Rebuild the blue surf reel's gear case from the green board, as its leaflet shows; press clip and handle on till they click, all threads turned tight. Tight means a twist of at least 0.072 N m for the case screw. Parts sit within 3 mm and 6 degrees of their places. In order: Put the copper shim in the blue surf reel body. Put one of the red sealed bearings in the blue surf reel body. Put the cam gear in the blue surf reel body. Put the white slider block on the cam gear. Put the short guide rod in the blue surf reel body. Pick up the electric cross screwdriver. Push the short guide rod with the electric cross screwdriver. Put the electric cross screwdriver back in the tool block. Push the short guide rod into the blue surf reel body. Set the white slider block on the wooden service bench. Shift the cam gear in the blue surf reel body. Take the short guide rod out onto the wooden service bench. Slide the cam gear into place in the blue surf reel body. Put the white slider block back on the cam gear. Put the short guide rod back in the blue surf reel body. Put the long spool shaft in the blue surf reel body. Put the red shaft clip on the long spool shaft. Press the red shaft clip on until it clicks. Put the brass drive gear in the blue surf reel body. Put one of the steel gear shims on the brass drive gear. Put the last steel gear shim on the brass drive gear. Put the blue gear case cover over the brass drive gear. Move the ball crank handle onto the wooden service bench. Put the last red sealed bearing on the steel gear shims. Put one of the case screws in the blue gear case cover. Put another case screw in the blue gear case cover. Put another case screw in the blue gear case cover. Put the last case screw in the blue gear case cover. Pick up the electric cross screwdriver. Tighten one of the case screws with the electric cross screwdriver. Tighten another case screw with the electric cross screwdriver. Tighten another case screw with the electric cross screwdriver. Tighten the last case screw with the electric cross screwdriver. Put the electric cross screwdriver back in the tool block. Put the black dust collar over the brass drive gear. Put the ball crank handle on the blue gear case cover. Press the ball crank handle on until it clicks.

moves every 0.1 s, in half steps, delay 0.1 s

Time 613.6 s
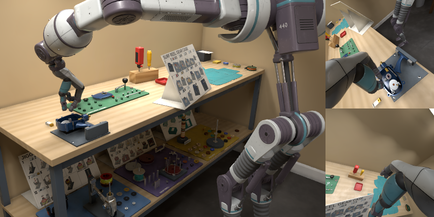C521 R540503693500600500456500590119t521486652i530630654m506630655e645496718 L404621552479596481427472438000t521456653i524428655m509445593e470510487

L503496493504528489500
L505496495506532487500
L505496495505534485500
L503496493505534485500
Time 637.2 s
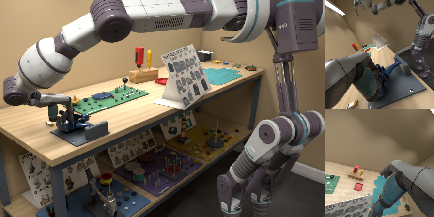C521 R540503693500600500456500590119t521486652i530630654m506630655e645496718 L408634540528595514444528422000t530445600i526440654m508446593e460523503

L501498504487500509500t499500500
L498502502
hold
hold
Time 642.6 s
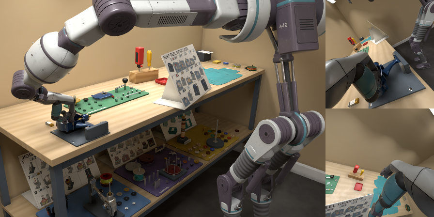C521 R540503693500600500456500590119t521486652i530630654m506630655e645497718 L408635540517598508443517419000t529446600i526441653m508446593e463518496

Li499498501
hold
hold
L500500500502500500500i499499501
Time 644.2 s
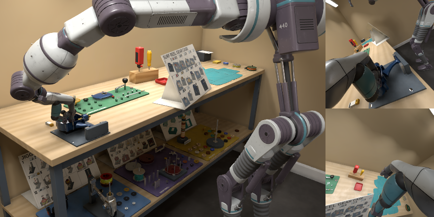C521 R540503693500600500456500590119t521486652i530630654m506630655e645497718 L408634540519598511443520420000t529446600i526441653m508446593e463518497

L500498502504500497500i499497501
L500498502
L500498502
L500498502502498500500
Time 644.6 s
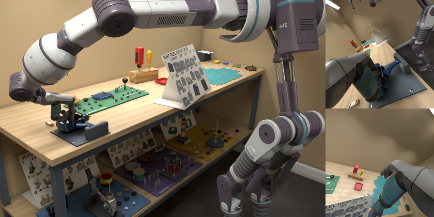C521 R540503693500600500456500590119t521486652i530630654m506630655e645497718 L408634540520597513444523421000t529446600i526440654m508446593e463519498

Li500501500
L500500498502500500500i500502499
Li500502499
hold
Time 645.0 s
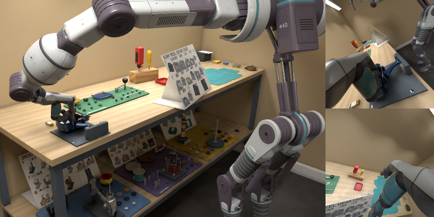C521 R540503693500600500456500590119t521486652i530630654m506630655e645497718 L408633540521597515444524421000t529445600i526439654m508446593e463519498

Li500502500
Li500501500
hold
hold
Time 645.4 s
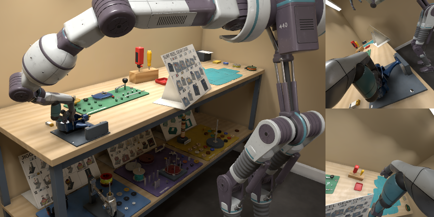C521 R540503693500600500456500590119t521486652i530630654m506630655e645497718 L408634540521597515444524421000t529445600i526440654m508446593e463519498

L498500498496500503500
L498498498495500507500
L500500498496500509500
L500502498496500509500
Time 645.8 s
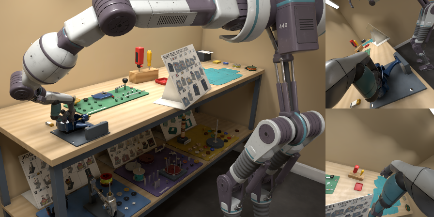C521 R540503693500600500456500590119t521486652i530630654m506630655e645497718 L408634540518598513443520420000t529445600i526440654m508446593e463518497

L500504500
L500506500
hold
hold
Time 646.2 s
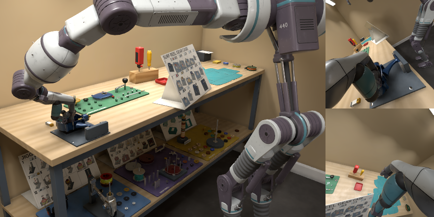C521 R540503693500600500456500590119t521486652i530630654m506630655e645497718 L408635540515598511443518420000t529445600i526440654m508446593e464517495

hold
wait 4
L500502500
hold
hold
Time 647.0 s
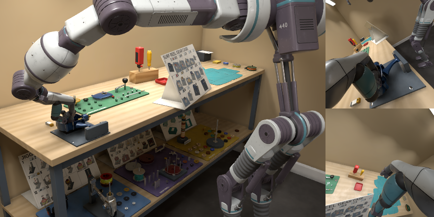C521 R540503693500600500456500590119t521486652i530630654m506630655e645497718 L408635540515598511443518420000t529445600i526440654m508446593e464517495

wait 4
L500502502500500498500
hold
L502500502500500498500
L502500502
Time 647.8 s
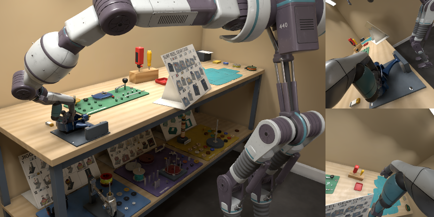C521 R540503693500600500456500590119t521486652i530630654m506630655e645497718 L408635540516598511443518420000t529445600i526441654m508446593e464517496

hold
L500500500502500498500
L500500500504500497500i500499500
L498498500507500495500
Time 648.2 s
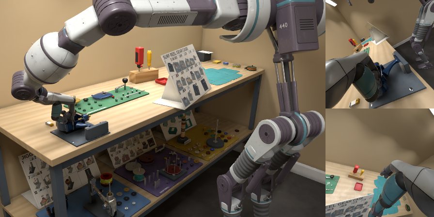C521 R540503693500600500456500590119t521486652i530630654m506630655e645497718 L408635540517598512443519420000t529446600i526441653m508446593e464518496

L498496498511500492500
L497496496513500491500i500501500
L500496498511498492500i500500501
L500494500507498495500i500501500
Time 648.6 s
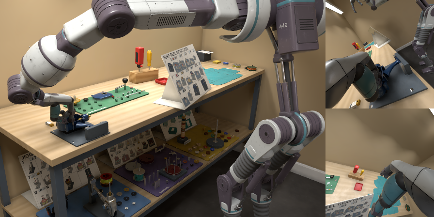C521 R540503693500600500456500590119t521486652i530630654m506630655e645497718 L408634540523595520445530422000t529445600i526440654m508446593e462521500

L500492502502500500500i500501500
L502492502496502503500i500501500
L502494502
hold
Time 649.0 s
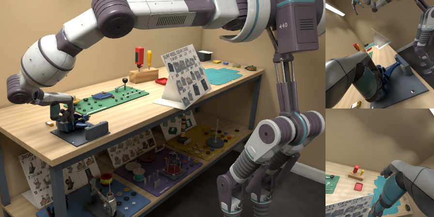C521 R540503693500600500456500590119t521486652i530630654m506630655e645497718 L408632540522595520445529422000t529445600i526440654m508446593e462520499

hold
hold
hold
Li500501500
hold
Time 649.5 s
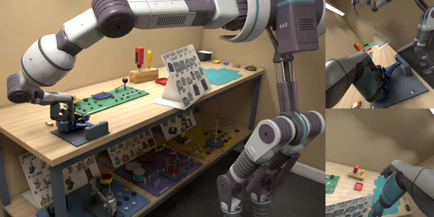C521 R540503693500600500456500590119t521486652i530630654m506630655e645497718 L408632540523595519445529422000t529446600i526440654m508446593e462520499

Li500501500
Li500501500
hold
L500502502
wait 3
